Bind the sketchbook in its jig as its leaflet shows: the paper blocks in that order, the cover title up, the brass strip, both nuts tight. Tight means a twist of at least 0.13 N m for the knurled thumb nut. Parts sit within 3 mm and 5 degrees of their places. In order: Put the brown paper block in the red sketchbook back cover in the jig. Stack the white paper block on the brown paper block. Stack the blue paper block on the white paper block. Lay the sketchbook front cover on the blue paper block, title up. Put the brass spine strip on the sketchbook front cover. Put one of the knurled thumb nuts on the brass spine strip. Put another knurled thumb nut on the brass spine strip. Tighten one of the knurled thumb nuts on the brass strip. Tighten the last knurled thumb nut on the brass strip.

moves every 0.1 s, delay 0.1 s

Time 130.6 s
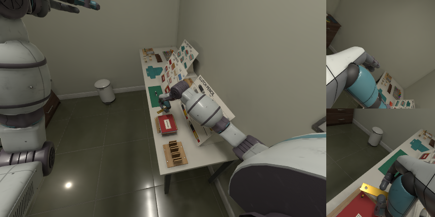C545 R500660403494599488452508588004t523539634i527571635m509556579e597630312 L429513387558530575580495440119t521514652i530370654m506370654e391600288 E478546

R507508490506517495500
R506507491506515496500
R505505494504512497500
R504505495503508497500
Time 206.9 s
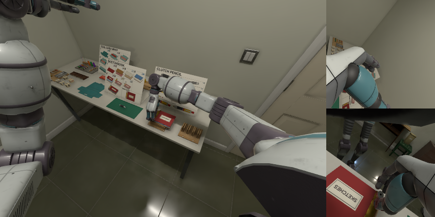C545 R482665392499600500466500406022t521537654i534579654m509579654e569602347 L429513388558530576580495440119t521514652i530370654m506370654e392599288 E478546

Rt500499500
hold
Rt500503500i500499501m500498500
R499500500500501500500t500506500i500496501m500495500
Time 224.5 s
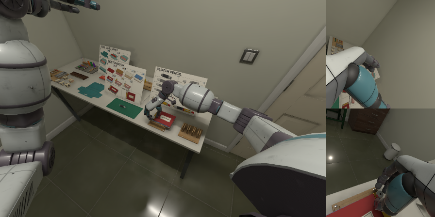C545 R482665392500600501407500463022t521537653i534579655m509579654e590606338 L429513387558531576580495440119t521514652i530370654m506370654e391599288 E478546

R498500500499449499500
R498501500498449498500
R499502500499453498500
R499501500499470498500
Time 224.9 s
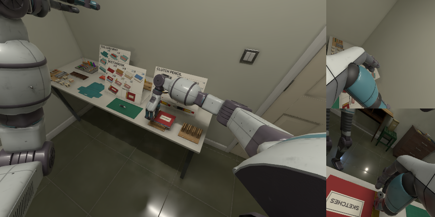C545 R482665392499600500446500416022t521537653i534579655m509579654e576603345 L429513387558531576580495440119t521514652i530370654m506370654e391599288 E478546

R500500500
hold
hold
Ri500499500m500501501
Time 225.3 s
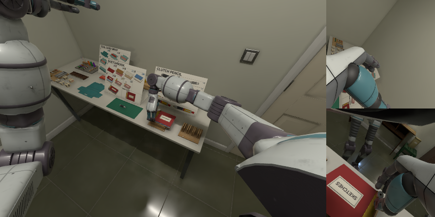C545 R482665392500600500470500405022t521537653i534579655m509579654e568601348 L429513387558530575580495440119t521514652i530370654m506370654e391599288 E478546

R499500500t500503501i500495500m500497501
R499500500500501500500t500504501i500494500m500496501
R499500500500502500500m500494500
R500500500500506500500t500504499i499497499m500498499
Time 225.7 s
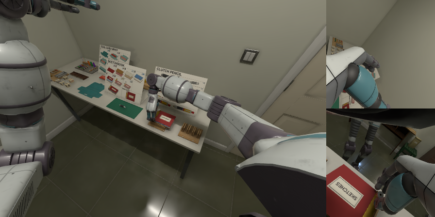C545 R482665392501600500469500405018t521538654i534576655m509577655e568601348 L429513387558530576580495440119t521514652i530370654m506370654e392599288 E478546

R501500500500521500500t501509497i499496498m500496498
R501500499500538501500t500504499i500499500m500499500e538510485
R502500499500549501500t500502499m500500501
R502499499501551501500t501506499i500498500m500498500
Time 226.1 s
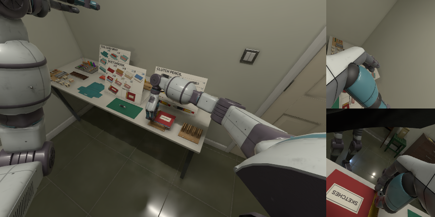C545 R482665392501600499445500417012t521541653i534573654m509574654e575603345 L429513387558530575580495440119t521514652i530370654m506370654e392600288 E478546

R502501499501551501500t502511497i499495498m500495497
R501500500501550501500m500494497
R501500500501548502500t502509498
R501500500501545502500t502507498
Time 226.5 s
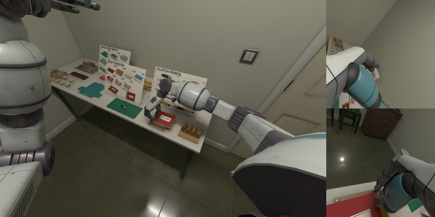C545 R482665392502600499402502480010t521543653i534572654m509574654e597608334 L429513388558530575580495440119t521514652i530370654m506370654e391600288 E478546

R500500499501543502500e523516474
R500500499501542501500i499496499e513524472
R500500499502543501500
R499500499502545500500
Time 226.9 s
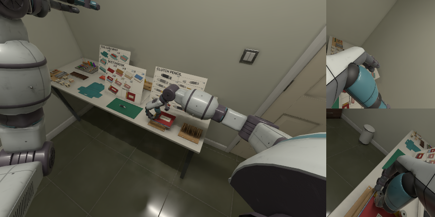C545 R482666391501600498405502532010t521543653i534572654m509574654e602613326 L429513387558530575580495440119t521514652i530370654m506370654e391600288 E478546

R499500499502546500500
R499500499501548500500
R499500500501550500500
R499500500502551499500
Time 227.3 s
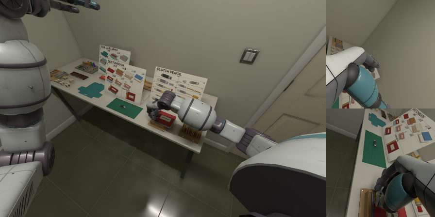C545 R482666391499600498450501587010t521542653i534572654m509574654e594628315 L429513387558530575580495440119t521514652i530370654m506370654e391599288 E478546

R499500500502551498500
R498500500501551498500
R498500500501552498500t501507499e434521493
R499500500501552498500
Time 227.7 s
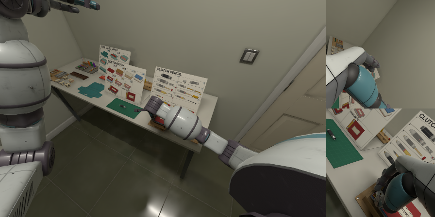C545 R482666391498600499509501600010t522542653i534572654m509574654e578638310 L429513387558530576580495440119t521514652i530370654m506370654e391599288 E478546

R499500500500548497500
R499500499500532497500t501506498i499497499m499496498
Rt501504499i500498500m499497499
Rt501503499i500499500m500498499
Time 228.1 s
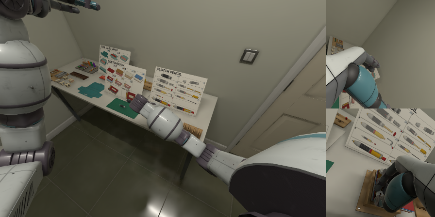C545 R481666392499600499565501576010t521542653i534572654m509574654e555643308 L429513388558530576580495440119t521514652i530370654m506370654e392600288 E478546

R501500500500500499500t501502499
hold
hold
R500500500500499500500t500502500
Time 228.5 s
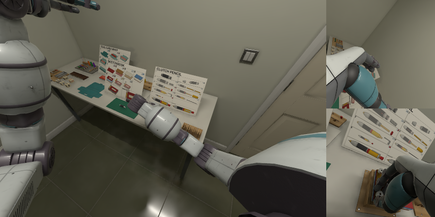C545 R481666392500600500567500574011t522541653i534572655m509574654e554643308 L429513388558530576580495440119t521514652i530370654m506370654e391600288 E478546

R500500500500495500500t500501500i500499500m500499500
R500499500500479500500t500499500i500501500m500501500e530496504
R501498500500461500500
R502498500500451500500t500499500i500501500m500501500
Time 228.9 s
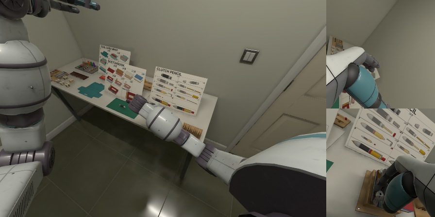C545 R481666392501600500558500581012t522541653i534573655m509574654e558642309 L429513388558530575580495440119t521514652i530370654m506370654e392600288 E478546

R502497499499449501500t500499500i500501500m500502500e566481506
R501498499499449502500t500497500i500503500m500504500
R501499500499449502500t500496500i500504500
R501500500499448502500t500498500
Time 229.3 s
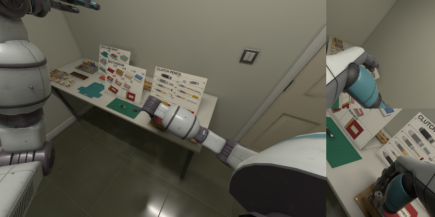C545 R481665392502600500493500600016t522539653i534575655m509576654e582635313 L429513388558530576580495440119t521514652i530370654m506370654e391599288 E478546

R501499501499449502500t500499500i500504500m500501500
R502498501499451502500i500502500m500501500
R502499501498453502500
R501498502498454503500
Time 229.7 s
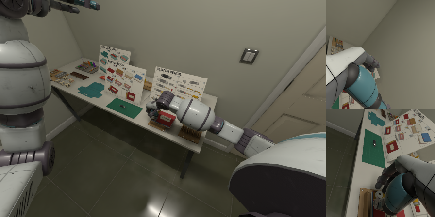C545 R482665391503600500430502571022t522536653i534579655m509579654e599622319 L429513388558530576580495440119t521514652i530370654m506370654e391600288 E478546

R500499502498456502500
R500499502498457502500
R500499501498457501500
R499499502498455501500
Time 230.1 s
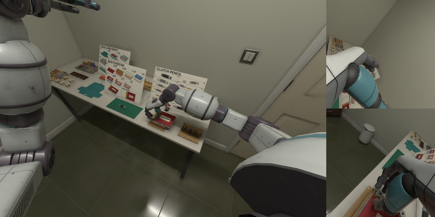C545 R482665392501600500401501510023t522536653i534580655m509579654e600610331 L429513388558531576580495440119t521514652i530370654m506370654e391600288 E478546

R498499501499452500500
R498499501499450500500
R498500501498449500500
R498501501498449499500
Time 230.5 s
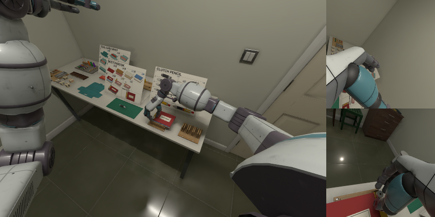C545 R482665392500600501416500447023t522536653i534580655m509579654e585607340 L429513388558531576580495440119t521514652i530370654m506370654e391600288 E478546

R498501500499449499500
R498501500499453499500
R499500500499470498500
hold
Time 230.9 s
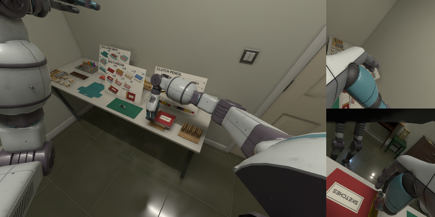C545 R482666392499600500466499406023t522537653i534580655m509579654e568602347 L429513388558530576580495440119t521514652i530370654m506370654e391599288 E478546

hold
hold
R500500500500500500500i499498500
R499500501500501500500t499504500i499495500m500496500
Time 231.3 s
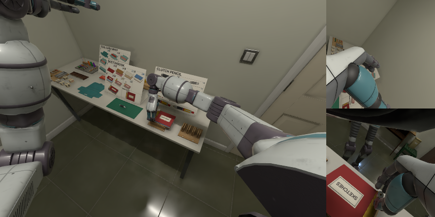C545 R482665392500600499470500405023t522536653i534580655m509579654e567602348 L429513388558530575580495440119t521514652i530370654m506370654e391600288 E478546

Rt499505500i500494500m500495500
R500500501500502500500
R500500500500506500500t500503499i500497499m500499499
R501500499501522500500t501508497i499495498m500497498
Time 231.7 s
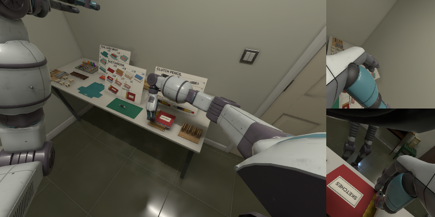C545 R482665392500600499469499405014t521540653i534574655m509575654e567602347 L429513388558530576580495440119t521514652i530370654m506370654e392600288 E478546

R501500499501538500500t501512497i499493498m499495498
R502500500500548501500t502514496i499493498m499494498e548514479
R501500500500551501500t503518494i498491497m499492497
R501500499500551501500t503516495m500493497
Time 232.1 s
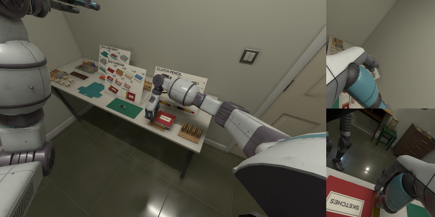C545 R482665392501600499425501434009t521543652i534572655m508574653e583607340 L429513387558530575580495440119t521514652i530370654m506370654e391600288 E478546

R501500499501551502500t502514496
R501500499501549502500t502513496i499492497m500494498
R500500499501546502500t502511497i499493498
R500500499501544501500t502510497i499494498m500495498
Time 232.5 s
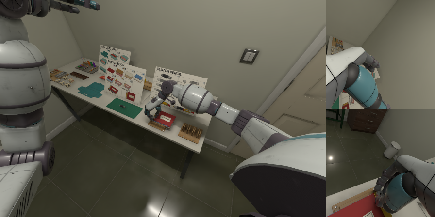C545 R482665392502600499401502489009t521543652i534572654m509573653e596610333 L429513387558530575580495440119t521514652i530370654m506370654e391600288 E478546

R500500499502543501500t502509497m500496498
R499500499502543501500t502508498m500496499
R499500499501543501500i499495499m500497499
R499500499501544500500t501508498
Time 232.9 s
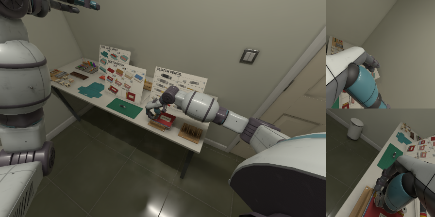C545 R482666391501600499412501548010t521543652i534572654m509573653e603615325 L429513387558530575580495440119t521514652i530370654m506370654e391600288 E478546

R499500499501547500500
R499500499502549499500t501507498
R499500500502551499500t501506499i499496499
R499500500501551498500t501505499m500497499e446532488
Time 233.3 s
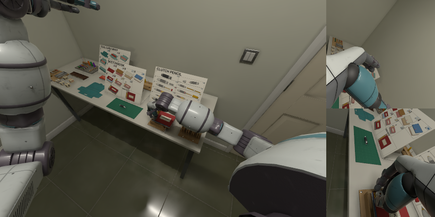C545 R482665391499600499466501594010t521543653i534572655m509574654e591631315 L429513387558530575580495440119t521514652i530370654m506370654e391600288 E478546

R499500500501552498500t501504499i499497499m500498499
R499501500501552498500
R499501500501551498500t501503499i499498499m500499499e433517496
R499500500500548498500t501503499i499499499m500499500
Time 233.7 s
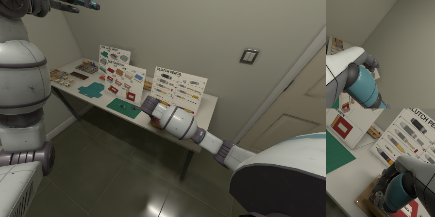C545 R482666392498600499527501596011t521542653i534572655m509574654e573639311 L429513387558530576580495440119t521514652i530370654m506370654e391599288 E478546

R499500500500532497500t501504499i499498499
Rt502507498i499497499m500498499
Rt502508498i499496499m499496498
Rt502509498m499495498
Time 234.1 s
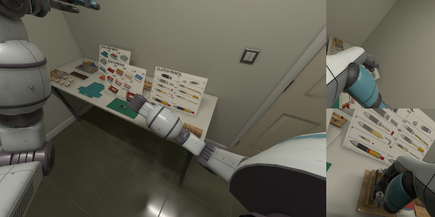C545 R482666392500600500567500574011t521542653i534572655m509574654e556642310 L429513387558530576580495440119t521514652i530370654m506370654e392599288 E478546

Ri499495499
hold
Rt501505499i500497499m500497499
R500500500500499500500t500501500i500500499m500499500
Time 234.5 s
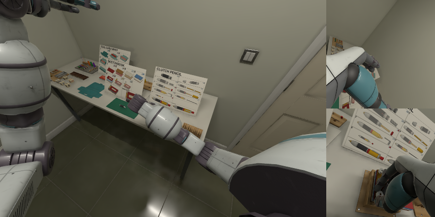C545 R481665392500600500567500574010t521542653i534572655m508574654e555642310 L429513387558530576580495440119t521514652i530370654m506370654e391599288 E478546

R500500500500491500500t500499500i500501500m500501500
R500499500500473500500i500501500e536494503
R501498500500458500500t500499499i500501500m500501499
R502498499500450501500t500499500i500502500m500501500e566483506
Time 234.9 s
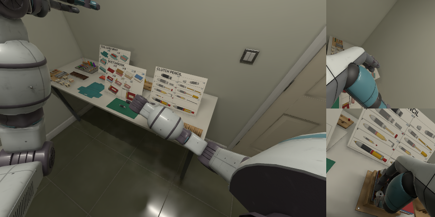C545 R481665392501600500554500584013t521541653i534573655m508575654e561641311 L429513387558530575580495440119t521514652i530370654m506370654e392600288 E478546

R502499499499449501500t500496500i500504500m500504500
R502499499499449502500m500503500
R501498500499449502500t500498500i500503500
R501499500499448502500i500503500m500501500e552464514
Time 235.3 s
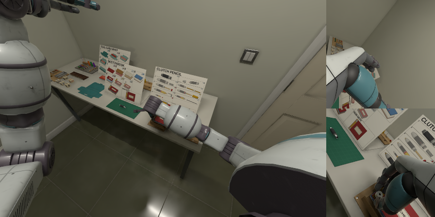C545 R481665391502600500488501599019t520538653i534576655m508578654e585633314 L429513387558530575580495440119t521514652i530370654m506370654e391600288 E478546

R501499501499449502500t501500500
R502499501499452502500m501501501
R502500501498455502500
R501499502498457502500
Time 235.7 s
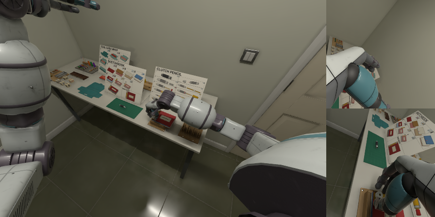C545 R482665391503600501427502568022t521537653i534579655m509579654e601619322 L429513388558530576580495440119t521514652i530370654m506370654e391600288 E478546

R500498502498457502500
R500499502498457502500
R500500501498456501500
R500500501498455501500
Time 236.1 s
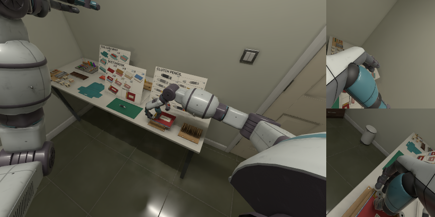C545 R482665392501600501400501507022t521537653i534579655m509579655e600608332 L429513388558530576580495440119t521514652i530370654m506370654e391600288 E478546

R499499501499452500500
R498499501499450500500
R498500501499449499500
R498501501498449499500
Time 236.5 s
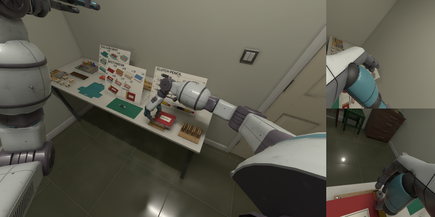C545 R482665392500600501413500451022t521537653i534579655m509579655e589606339 L429513388558531576580495440119t521514652i530370654m506370654e391600288 E478546

R498501500499448498500
R499501500499456498500
R499501500499474498500
hold
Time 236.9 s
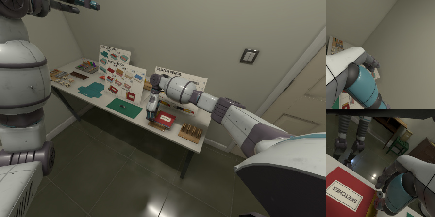C545 R482665392499600500467500406022t521537653i534579655m509579655e568601348 L429513388558530576580495440119t521514652i530370654m506370654e392599288 E478546

hold
hold
R500501500
hold
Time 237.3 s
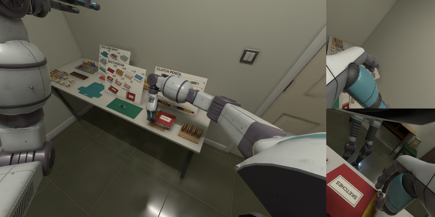C545 R482666392500600499470500405022t521537653i534579655m509579655e567601348 L429513388558530575580495440119t521514652i530370654m506370654e391600288 E478546

hold
Rt500499500
Rt500502500i500497500m500497500
Rt500504500i500495500m500495500
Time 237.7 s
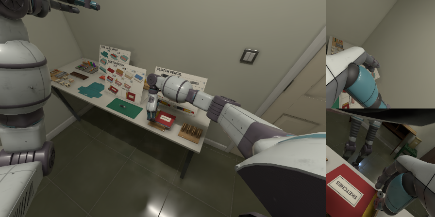C545 R482666392500600500470500405022t522537653i534579655m509579655e567601348 L429513388558530575580495440119t521514652i530370654m506370654e391600288 E478546

Ri500495500m500495500
R499501500500501500500t500504500i500494500m500494500
Rt500504500i500494500m500494500
R500501500500501500500t499501500i500494500m500499500
